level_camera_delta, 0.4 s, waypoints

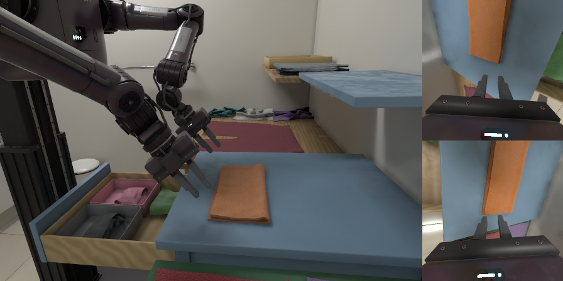R -35 287 504, 58 81 0, 81 -58 13, 24. L -4 294 782, 62 78 0, -78 62 10, 24. Base. Camera 510, -1 33 94, 100 4 0

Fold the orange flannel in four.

R509476541476461514532 L487463573484512508500 B500500500
